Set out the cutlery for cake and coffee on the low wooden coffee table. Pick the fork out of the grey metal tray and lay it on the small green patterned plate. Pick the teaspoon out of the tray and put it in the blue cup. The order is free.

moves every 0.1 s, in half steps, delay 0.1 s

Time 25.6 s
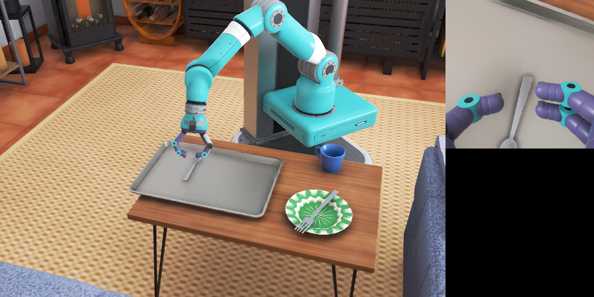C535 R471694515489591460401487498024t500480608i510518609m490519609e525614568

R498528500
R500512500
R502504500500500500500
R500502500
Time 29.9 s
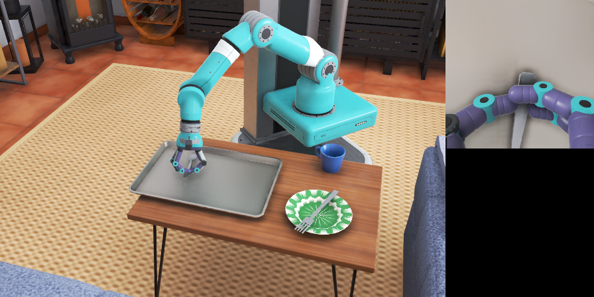C535 R470702516492591460401488494000t500492607i510499606m490513610e523617568

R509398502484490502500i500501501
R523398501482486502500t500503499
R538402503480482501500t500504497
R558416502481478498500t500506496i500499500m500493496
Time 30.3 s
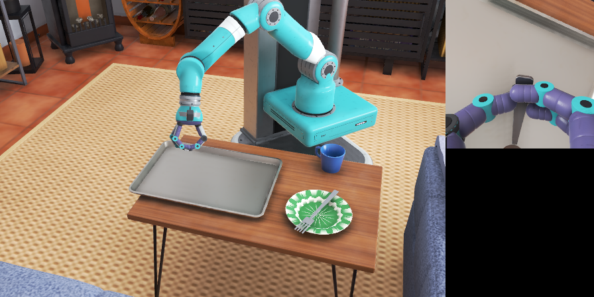C535 R473680516494586449402485488001t500490609i510500607m490511609e531606575

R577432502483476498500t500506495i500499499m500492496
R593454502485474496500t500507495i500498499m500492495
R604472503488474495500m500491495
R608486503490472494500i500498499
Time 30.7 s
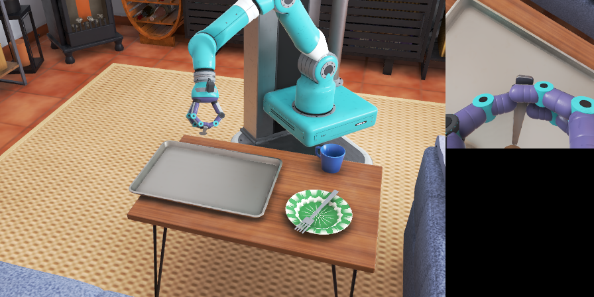C535 R490666516505579438405484473000t500491609i510499607m490511609e542597581

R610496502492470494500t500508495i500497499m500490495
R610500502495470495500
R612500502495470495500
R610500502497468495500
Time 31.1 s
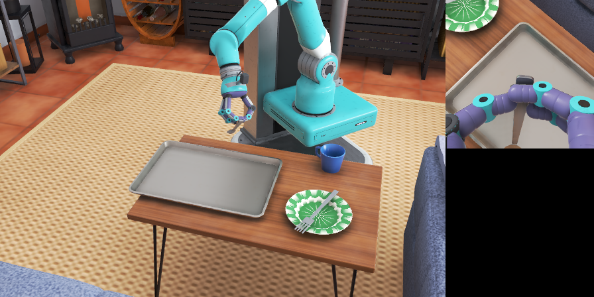C535 R513664517519575437412485455000t500491609i510498607m490512610e553592584

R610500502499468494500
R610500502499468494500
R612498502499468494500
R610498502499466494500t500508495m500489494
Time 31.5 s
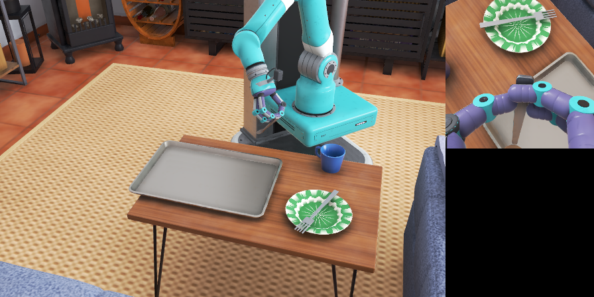C535 R537663517536573441424486437000t500491609i510498607m490512610e561590587

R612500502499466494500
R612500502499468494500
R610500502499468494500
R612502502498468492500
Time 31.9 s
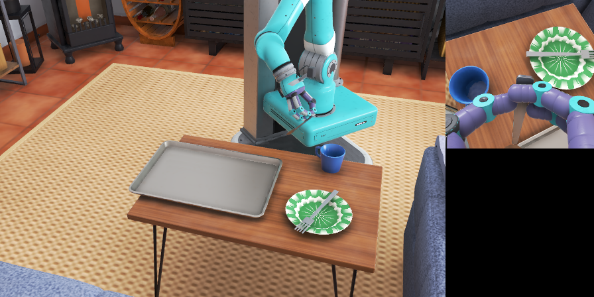C535 R561662517550570450440487421000t500491609i510498607m490511610e567589590

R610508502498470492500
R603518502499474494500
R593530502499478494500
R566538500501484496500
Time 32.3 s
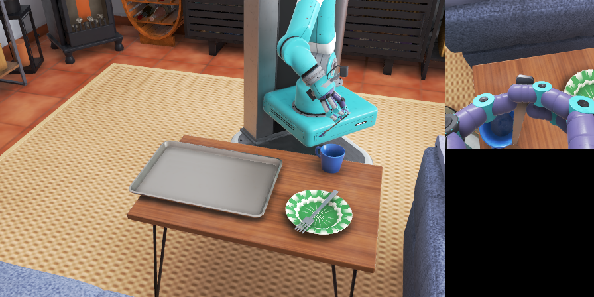C535 R583663518562567460457487411000t500491609i510498607m490511610e570589589

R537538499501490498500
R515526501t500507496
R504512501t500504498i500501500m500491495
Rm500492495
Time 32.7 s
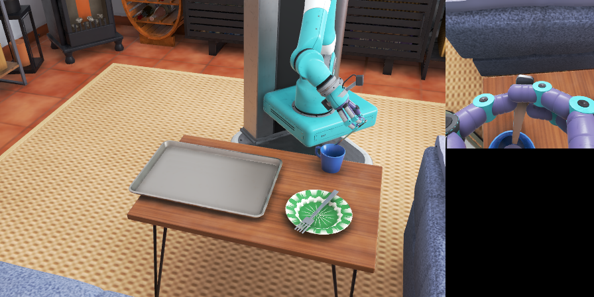C535 R590669518566567464462488408000t500491609i510498607m490511610e569589585

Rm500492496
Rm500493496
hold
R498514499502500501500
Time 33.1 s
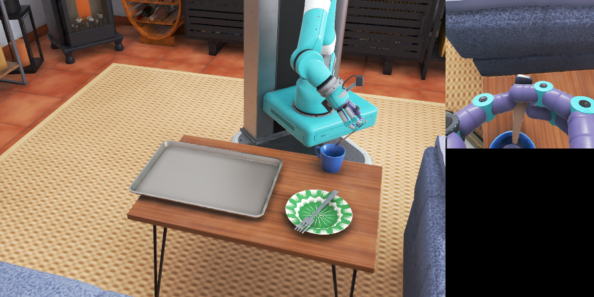C535 R590669518566567464462489408000t500490610i510499607m490511609e569589585

R494534499505502505500t500504498i500500501
R490550502506502507500m500494497
R489558505
R489558505
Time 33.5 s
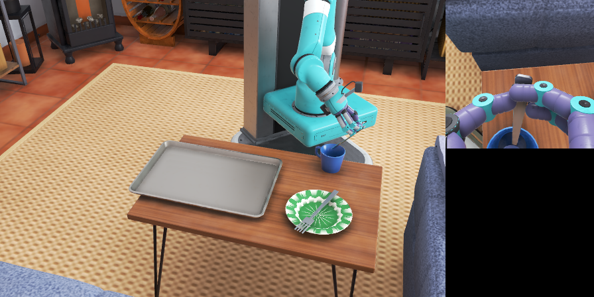C535 R589678519563570466461490408000t500490610i510499608m490511609e567591579

R491550504
R493538504
R495528503
R499518502
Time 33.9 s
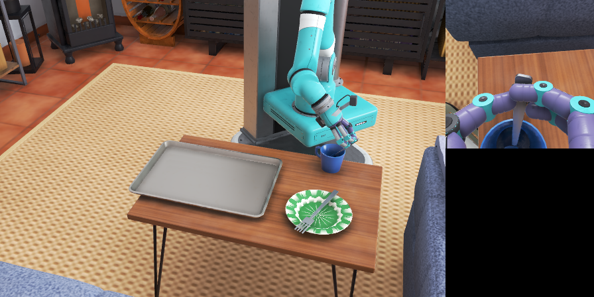C535 R587685519563570466462490408000t500490610i510499608m490511609e564593572

R500508500
R500504500
hold
hold
R500504500t500502499m500497499
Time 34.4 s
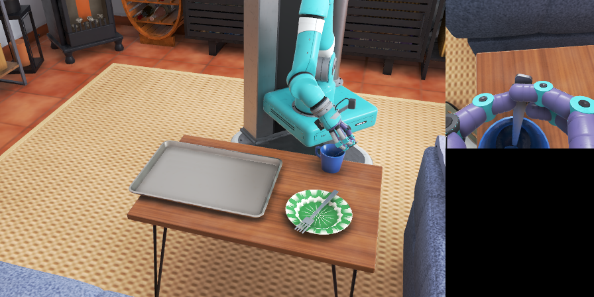C535 R587686519563570466461490408000t500490610i510499608m490511609e564594572

Rt500501500m500499500
R500506500t500498500i500502500m500502500
Rt500497500i500503500m500503500
R496496501t500495499i500507500m500505499
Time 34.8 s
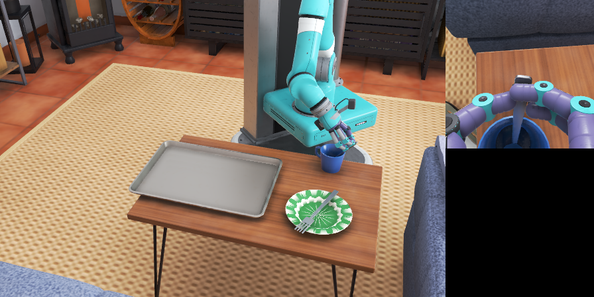C535 R587687519563570466461490408003t500489610i510500608m490512609e563594572

R491484504t500488499i500518501m500513500
R482470511t500482499i500525501m500520502
R477458514t500484500i500520501m500516502
R473436515i500516500m500508499
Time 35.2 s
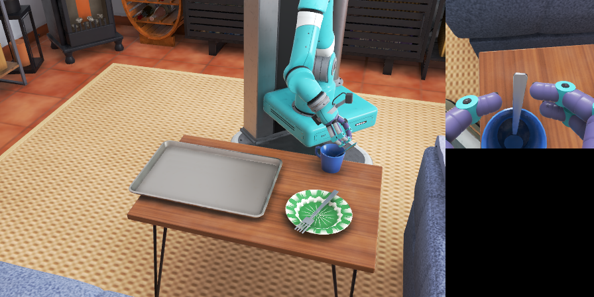C535 R583680521563570466461490408038t500473609i510521609m490528611e565591578

R472418513
R474410512
R480416511
R485434508t500500499
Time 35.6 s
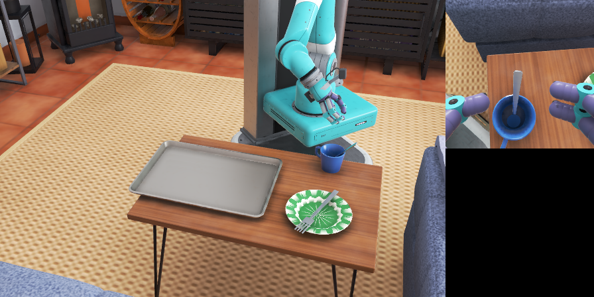C535 R578661524563570466461490408047t500468609i510530609m490530609e570588592

R491456504
R496480501
R500496500
hold
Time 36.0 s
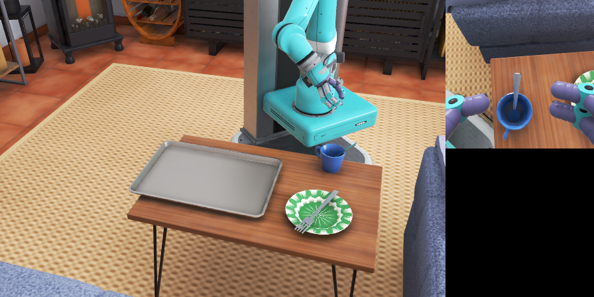C535 R576655525563570466461490408047t500469608i510530609m490530609e571588595

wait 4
R501504498
hold
hold
hold
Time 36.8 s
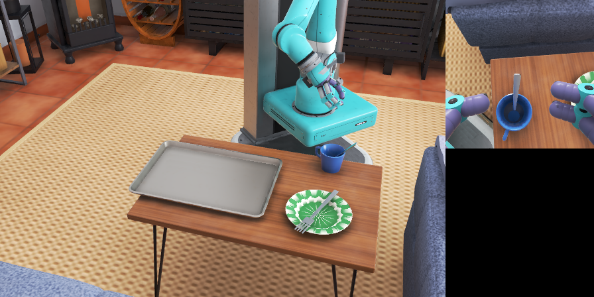C535 R577655525563570466461490408047t500469608i510530609m490530609e571588594

hold
hold
hold
hold
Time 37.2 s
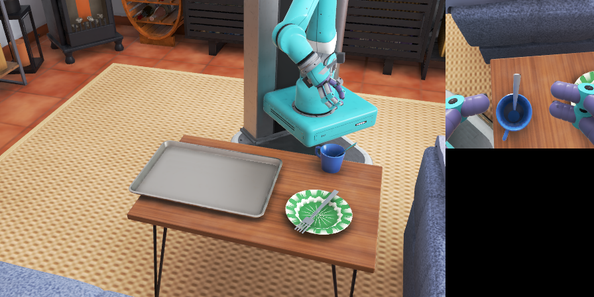C535 R577655525563570466461490408047t500469608i510530609m490530609e571588594

hold
hold
hold
hold
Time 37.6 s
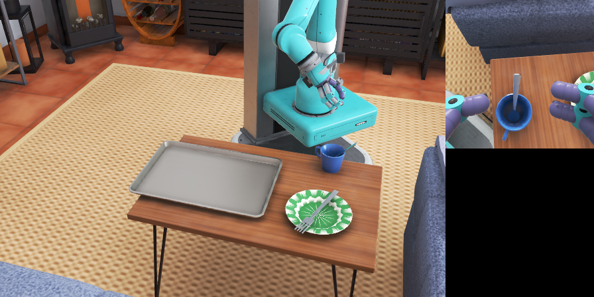C535 R577655525563570466461490408047t500469608i510530609m490530609e571588594

done
